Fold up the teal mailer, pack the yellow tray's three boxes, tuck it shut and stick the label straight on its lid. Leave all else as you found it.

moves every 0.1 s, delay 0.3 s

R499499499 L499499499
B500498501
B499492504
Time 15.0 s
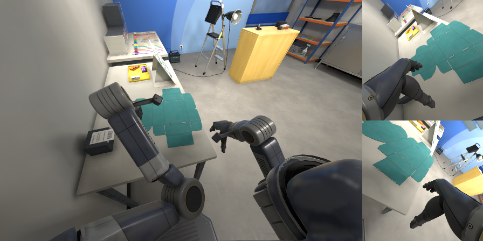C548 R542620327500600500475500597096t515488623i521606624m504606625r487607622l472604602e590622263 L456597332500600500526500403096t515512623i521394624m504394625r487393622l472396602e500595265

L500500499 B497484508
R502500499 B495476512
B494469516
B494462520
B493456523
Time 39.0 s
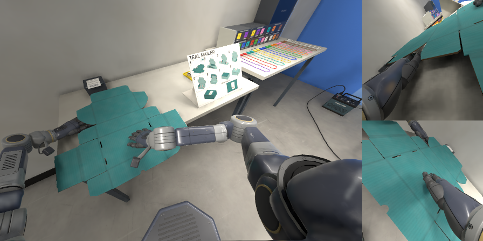C548 R458631319492600506421490561030t555604574i527643597m504653602r482645597l460623585e558593321 L371637348521590537455543421030t555396575i527357597m504347602r483356597l460377585e386602245

R501516499m500497503 Lt501500500i500500499
Ri500498503m500497504
R502509498r500498502 Lt500499499
Ri500496505m500495506 Lt500499499
Rm500494508r500497503 L501498499
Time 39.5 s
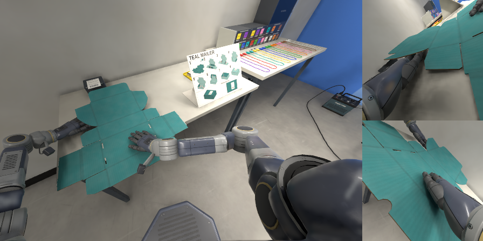C548 R455639322482597514423477559034t555604574i527647593m504658595r482648593l460623585e562602315 L370637348521591537455542421029t555396575i527358598m504347602r483356597l460377585e386602246

Ri500495506r500495505 L501495499t502500499
Ri500494507m500493509 L498479495503506498500i499499499
Ri500493508m500492511r500494507 L494459490506512495500
Ri500493508m500491511r500493508 L497453488507514495500t501499498i500499500m500500499
Ri500493508m500490512r500493508 L504459485505516496500t503500497
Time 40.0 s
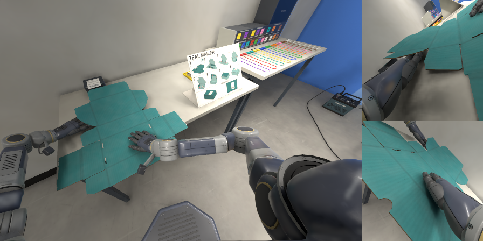C548 R455639322482597515423477559033t555604574i527646593m504658596r482647594l460623585e563602315 L370634347523590537453544424030t555396575i527357597m504347602r483356597l460377585e385601246

Ri500493508r500495506 L516467479502517497500e492485500
Ri500493508r500495506 L526474472500517499500t500499498i500501501
Rm500491510r501494506 L529483466499516501500t497498498
Rm500491510 L529490463498514503500t500499499
Ri500493507 L527495461496509505500t505502499e501512471
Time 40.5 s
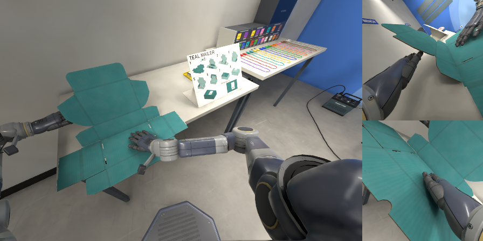C548 R455639322481597515423476559031t555604574i527644596m504656599r482645596l460623585e563602315 L374615339538585536438552442030t556396574i527356596m504347602r483356597l460377585e382593249

Rm500491510r500495505 L526499460494505506500t507503499e502513466
Rm500490510r500496505 L524504459494502508500t507503500e505515464
L522510459494501509500e508515464
Rm500489511 L521516461494501509500t508503500
Rm500488512r500495506 L518521466494501509500
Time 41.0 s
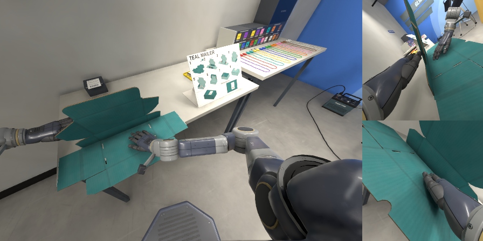C548 R455639322481597515423476559031t555604574i527644596m504655600r482645597l460623585e563602315 L389612315534592522423540450029t554396573i526357597m504347602r483356597l460377585e382600230

Ri500493507m500487512 L511515479496500506500t506502500
Rm500487513 L505505493t503502501
Li501500500
Ri499494507m500487513 Lt500501502
Lt496499502
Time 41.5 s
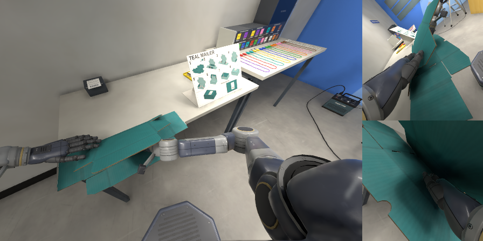C548 R455639322481597516423475559030t555604574i527643597m505654601r482644598l460623585e562602315 L396620301522596514420526447030t560397573i526356597m504347602r483356597l460377585e387607218

Ri499494506r500496504 L499499502
L490488512501501500500t498500502i502500500
L479476524502500498500t499500502
Ri500495506m500486513 L471476534503500496500i500500501e480472532
L467484540504500495500t501501501i499500500e484471538
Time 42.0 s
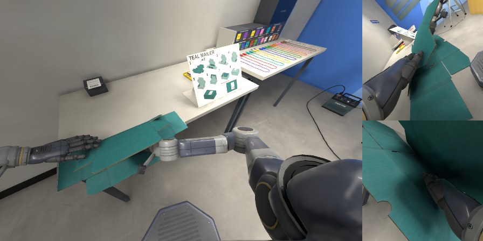C548 R455638322481597516423475559030t555604574i527643597m504654601r482644598l460623585e562602315 L394618303523596514419527448030t556396574i527356597m504347602r483356597l460377585e385605221

Rm500486514r501497503 L466492542505500495500e490474542
Ri500495505 L467498541505499495500t501500500e494475545
L468508539504495496500e499479541
Ri500496505 L469518537503490497500t499499499e505484535
Ri499495505 L472530531501483500500t497499499e505497521
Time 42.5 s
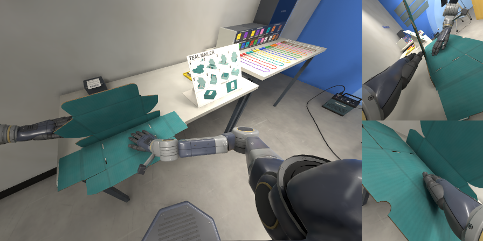C548 R455638322481597516423475559030t555604574i527643598m504654601r482644598l460623585e563602315 L379610321532593520422538450031t557397576i527356597m504347602r483356597l460377585e379593237

Ri499496504m499485514 L476538524499479503500
Ri499497503r500498503 L484529513499484503500t500500499
Ri499495504 L493512505t501500500
hold
Rm500485515r501498502
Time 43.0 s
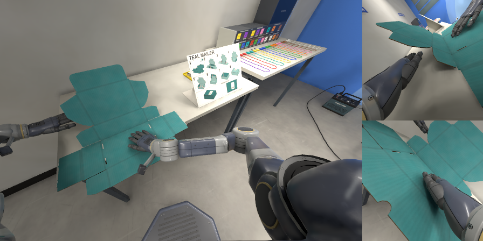C548 R455638322481597516423475559030t555604574i527643597m504654601r482644598l460623585e563602315 L364623338528592529438540433029t554396574i527356597m504347602r483356597l460377585e380588252

Rm500484515
Ri500496504
R503510498i500497504m500484515 L493498491498499501500
R503507498 L475493471495496504500
R503503497i500496505 L464488457493494506500
R503497497r500498501 L473486457493495506500
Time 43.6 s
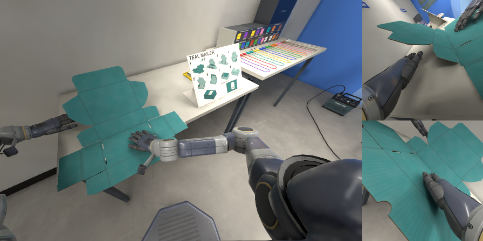C548 R455638322481597516423475559030t555604574i526642597m504654601r482645598l460623585e563602315 L363625339526592530440540431029t555396574i527356597m504347602r483356597l460377585e381589251

R507488500495500494500i500497503r500499500 L492484466494498505500e493496469
R519475506493499493500i500499501r499502498e506471515 L515481476495501504500
R530469513493498492500i500503496m499488509e518466513 L533478483495503504500
R536473519494495493500i500504495m499503497e528469506 L548475488496505504500
R538480525496492494500i500504496m500512489 L557473492497507504500
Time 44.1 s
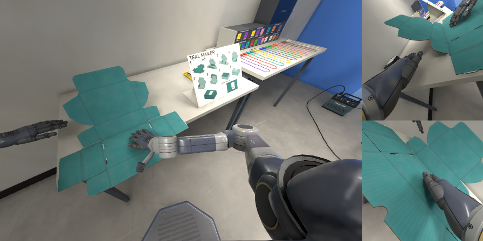C548 R457633322486598512422481559023t555604574i527639602m505645611r483642599l460623585e564596319 L351618319515597520442526423029t555396574i527356597m504347602r483356597l460377585e376587233

R540485531497489495500m500513488 L563475496497509503500
R541488536497487495500m500509491 L564479501496510503500e500499502
R540489539497486496500 L562484505496509503500e498494508
R538491540498486496500 L558491508497508503500e498495514
R534493540499486497500 L554499510497507502500e500499518
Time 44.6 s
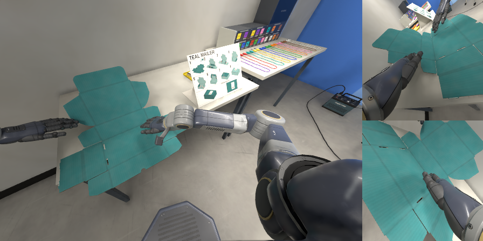C548 R475622334495600504414494551027t555604574i527644597m504649607r482645598l460623585e578584319 L375606314510599513433516428029t555396574i527356597m504347602r483356597l460377585e377590226

R528496539499487497500 L551507512497507502500e502501522
R520499537499488497500 L550514514497506503500e504503525
R512503538499490498500 L551520517497506503500e506505529
R505507543500492498500 L550525520498506503500e508505532
R499511547501493498500 L542524518498505502500e509504529
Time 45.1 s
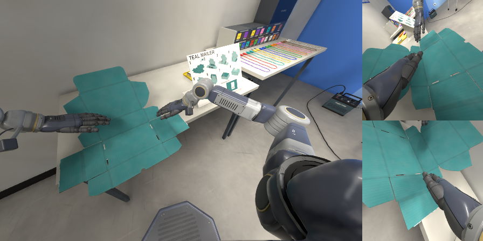C548 R494618356502600500404502528030t555604574i527644597m504653602r482645598l460623585e587578316 L406604318505600505422507438029t555396574i527356597m504347602r483356597l460377585e376588234

R493513547501494498500 L523514509499503501500
R491514543501495498500
R494509527501497499500
R498503510 L499499499
hold
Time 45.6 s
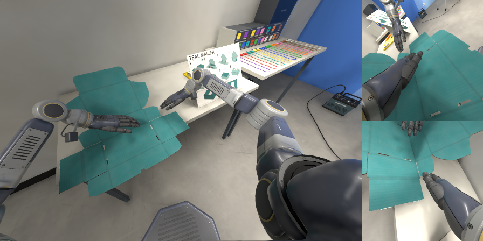C548 R495623382505600499401505511030t555604574i527644597m504653602r482645598l460623585e565576325 L428615327500600499416500445029t555396574i527356597m504347602r483356597l460377585e380590247

hold
hold
hold
R501500499
R501500498
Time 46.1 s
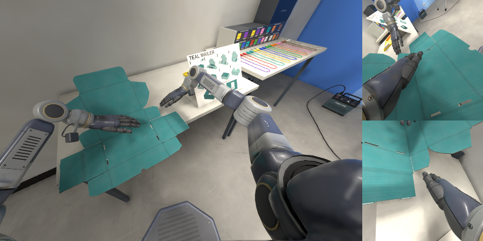C548 R494625387506600500401506509030t555604574i527644597m504653602r482645598l460623585e562576326 L428615327501600500416500445029t555396574i527356597m504347602r483356597l460377585e380590247

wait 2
R501499499
Lt507505502i499503504m500501502
Lt522527517i498509511m500510510r501504505l501501501
Lt518556535i496524521m500520517r502510510l503503505
Lt489582545i496532522m499533519r504525519l507510511
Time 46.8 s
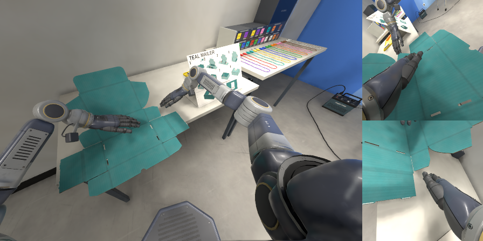C548 R494625387506600500401506510030t555604574i527644597m504653602r482645598l460623585e563576326 L428615327501600500416500445030t556397575i527357597m504347602r483356597l460377585e380590247

Lt443591534i497524515m499530513r504527517l510517515
Li498515507m500522507l508512510
Lt466533501i499507503m500513503r501514506
Lt490513497m500508501r500509503l502503502
Lt494505498r500506502
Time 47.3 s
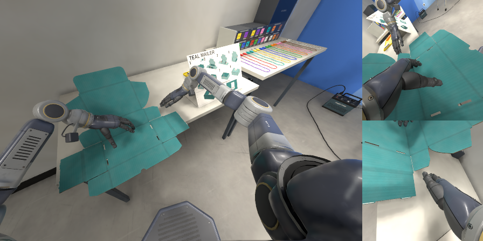C548 R494625387506600500401506510030t555604574i527644597m504653602r482645598l460623585e563576326 L428615327501600500416500445090t541491626i522389622m504383624r487382617l469390598e380590247

R496501497 L502505499
R481504494500499500500 L505521497
R469507491500498500500 L507533496500499500500l500501501
R472506492 L505527497
R483503494500499500500 L501515500
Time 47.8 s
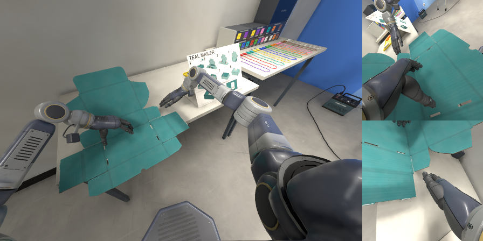C548 R491626386506600500401506509030t555604574i527644597m504653602r482645598l460623585e560576326 L428619327500600500416500445096t516512623i521395624m504394625r487393621l472395602e380593246

R493501497 L496508505e500498504
R501499496 L494508508l500499500
R507494486e519499498 L496510506t498499500
R512490475e533500494 L498511501
R515491468500500500500e536502492 L499511499t496497501
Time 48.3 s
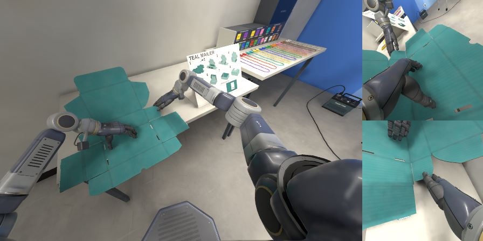C548 R482628384506600500400506507030t555604574i526644597m504653602r482645598l460623585e555577328 L429626328502600501417503445096t517513622i521395624m506393624r487393621l472396603e382597245

R515494466500501499500i502499501e534503490 Lt496496501m496501502
R512496466500502499500i502499501e530504489 L498511500498500502500
R506498466499502500500i502499501e524503490 L498511500t496495501m496501503
R497498467499504500500
R487498469500505500500 Lt496494501
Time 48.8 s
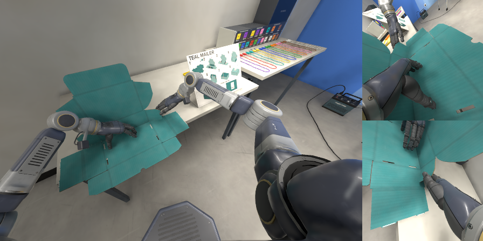C548 R489623370506600500401506509029t555604574i526644597m504653602r482645598l460623585e570578324 L429626329502600502417503445096t516515622i521395624m505393624r487393621l472397603e382596246

R478499471500506500500 Lt496494501m496502502
R473500473499506500500 Lt496493501m496502502
R472500476499506500500e487494507 Lt496493501
R480500484500504500500
R500499498i500501499m503501499 Lt496495501m495503502
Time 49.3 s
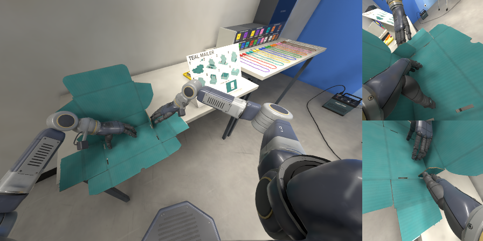C548 R482622351506600499402506520029t555604574i527643598m503652603r482645598l460623585e576579322 L428626329502600502417503445096t516513622i521395624m505392625r487393621l472397603e382596246

R520498512500498500500i499501499 Lm495504502
R532499520500497500500
R535500522499496500500m500501499 Lt495495501
R531500520499497499500e515501492 Lm496504502
R525500512500497500500e514498493 Lm496504502
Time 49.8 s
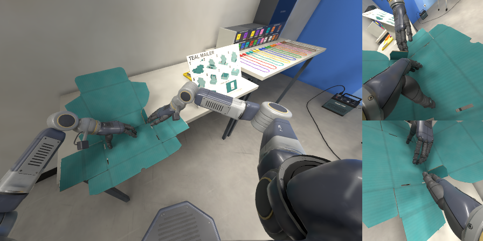C548 R483622351505600499403505522029t555604574i527644597m505653602r482645598l460623585e577578322 L429626329502600502417503445096t515513622i521395624m504392625r487393621l472397603e382596246

R520500494 Lt496494501
R520501474500498502500
R525501455501498503500e538512467
R530501443501499504500e543514456
R529501441500499505500e539515450
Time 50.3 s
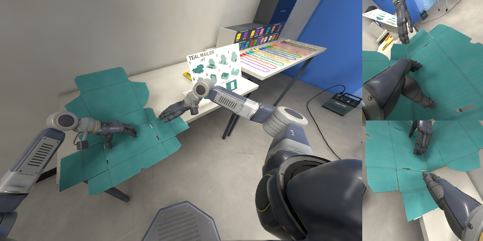C548 R499622351504600500401504516030t555604574i527644597m505653602r482645598l460623585e589580314 L429625329503600502417504445096t515513622i521395624m504393625r487393621l472397603e382597246

R524502443499498505500e533515448 Lm496505502
R516504445499498504500e524514451
R507508446500498503500e517515455
R499511445500498503500e511515458
R495510451499498503500e508512465
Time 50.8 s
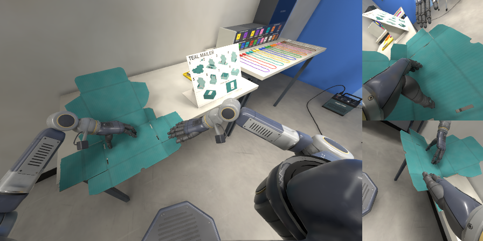C548 R511622324496600501401496514030t555604574i527644597m505653602r482645598l460623585e606587293 L429626329503600502417503445096t514513622i521395624m504393625r487393621l472397603e382597246

R496506473499498502500
Lt498495500m497505501
Lm497506501
hold
Lt496494501m497506502
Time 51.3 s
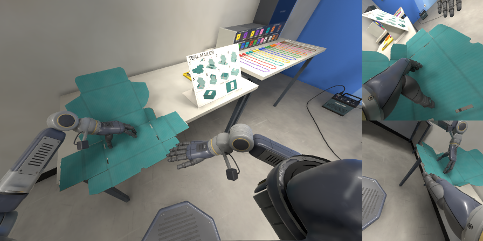C548 R511626301490600502401490511030t555604574i527644597m505653602r482645598l460623585e612593273 L429626329502600502417503445096t514512622i521395624m503393625r487393621l472397603e382596246

R499500501
R499500502 Lt498494501
R499501503
hold
Lm497507503
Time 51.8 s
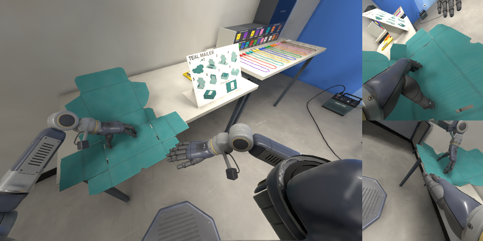C548 R511626301491600501401490511030t555604574i527644597m505653602r482645598l460623585e612593273 L429626329502600502416503445096t514513622i521395624m504393625r487393621l472397603e382596247

R499500501
hold
Lt499495501
R499504496500500501500
R500514482500501502500
R498522471500501503500e505504463 Lm497507502
R494526473500500503500e507496475
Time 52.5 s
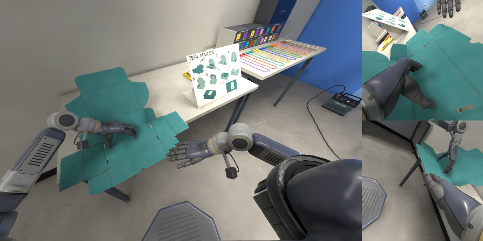C548 R511626302490600501401490511030t555604574i527644597m505653602r482645598l460623585e612593274 L429625329502600502416503445096t514512622i521395624m504393625r487393621l472397603e382596246

R489529481500500503500e505492496 Lt499495501
R484533490500500503500e499498512 Lt500495501
R479533497500500502500e491511520
R473527505e481527520
R469519512e474535519
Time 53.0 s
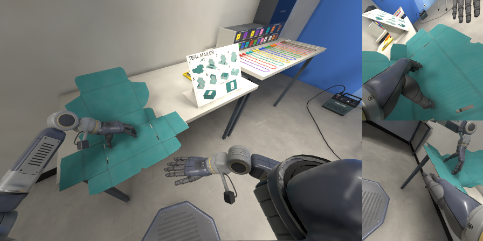C548 R507642289485599502402484511030t555604574i527644597m505653602r482645598l460623585e614594265 L429625329502600502416503445096t514512622i521395624m504393625r487393621l472397603e382596247

R468512518e470535519 Lt500495501
R472504519
R481489511
R489475504
R494465502 Lt500495501m497507503
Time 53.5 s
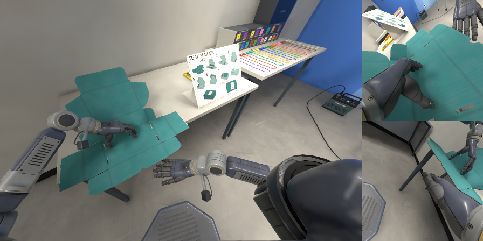C548 R491651295484599502402484511030t555604574i527644597m505653602r482645598l460623585e600610276 L429626329502600502416503445096t515512622i521395624m504393625r487393621l472397603e382596246

R495461503500500499500
R495461506500500496500
R494464510500500494500 Lm498508502
R491469515500499493500l500502498
R488473521500500492500 Lt501496501m499508502
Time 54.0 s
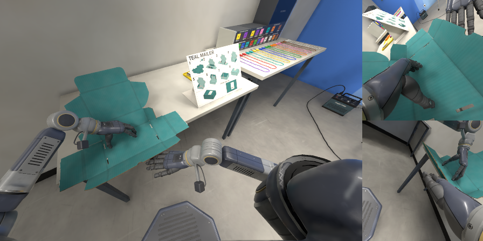C548 R488636297486599501402486512030t555604574i527644597m505653602r482645598l460622586e594612282 L429625329502600503416503445096t515512622i521395624m503393626r487393621l472397603e382596246

R484477527500500491500l499503496
R481484530500500490500l498505494 Lm500508502
R480493532500500490500r500501499l497505493
R485500525500501493500l497504494 Lm501508502
R500502502501501501500r497502497l498501498e504500498
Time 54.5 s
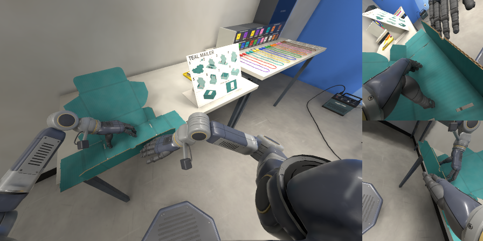C548 R482621308503600499401504511030t555604574i527644597m505653602r483643600l462621588e575602311 L428625329502600503417503445096t515512622i521395624m502393625r487393621l472397603e382596246

R514504481501501508500l500499501e525516477 Lm501509502
R520510471501501510500r495502497l501499503e532527463
R521516472501500508500r498502498l500499501e532528455
R523518478500500505500r500501499l500499502e532521453
R523515484500500503500r501500501
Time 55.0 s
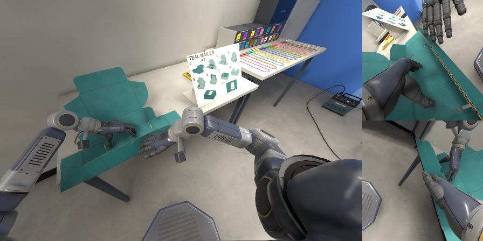C548 R482621307501600500401501511030t555604574i527644597m505653602r482644598l460624583e575602311 L429626329502600502417503445096t516512622i521395624m503393625r487393621l472397603e382596246

R514508492l500499501 Lm501510502
R504503498 Lt500496501
Rr500501499
hold
hold
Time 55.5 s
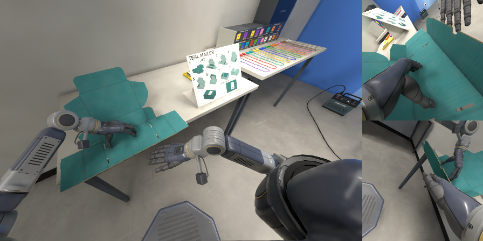C548 R491628299493600501401493511030t555604574i527644597m505653602r482646597l460622586e590611289 L428625330502600503417503444096t515512622i521395624m503393625r487393621l472397603e382596246

Lt499495501
R500500499
Lm501510503
hold
Lm502511503
hold
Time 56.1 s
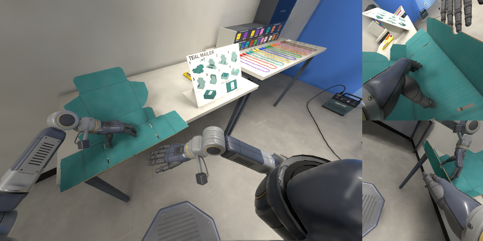C548 R492628298494600501401494511030t555604574i527644597m505653602r482646596l460622585e590611289 L428625329502600502417503444096t516512622i521395624m504393625r487393621l472397603e382596246

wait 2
R524495516500504498500
R547490532499507496500 Lm501512502
R550489537499508496500 Lt498496501
R541491535499507496500
R527494531500506497500
R514497526500505498500
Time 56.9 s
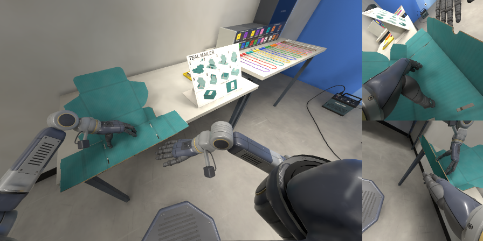C548 R505625307497600500402497518030t555604574i527644597m505653602r482646596l460622585e600606283 L428625330502600503417503444096t516512622i521395624m504393625r487393621l472397603e382596246

R500499524500504499500r500499501
R490501525500503499500
R485502527500503499500r500499500
R484501529
R485500530500498500500e488491526
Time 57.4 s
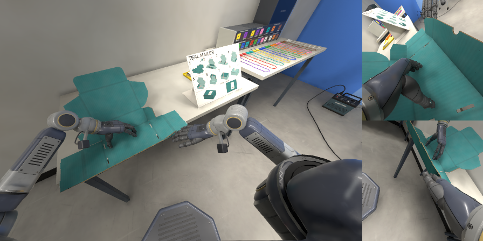C548 R514623322500600500404500527030t555604574i527644597m505653602r483645598l460622585e601602286 L428625330502600503417503444096t515512622i521395624m504394625r487393621l472397603e382596246

R485500529501493500500m499501499e488489526
R484500527501489500500m498501499e485489526
R481499525500486500500m498502498e481488528
R478498523500484498500
R475498518500482497500m501500500
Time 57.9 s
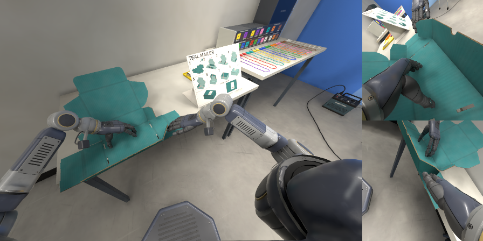C548 R506623338501600500402501522029t555604574i527644597m505652603r482645597l460622585e593597301 L428625329502600503417503444096t515512622i521395624m504394625r487393621l472397603e382596246

R472496509500481497500m501499501 Lm502512503
R470495500501482498500
R471497490501484499500
R478498487500488499500 Lt498496500
R501499501500498500500e500496502
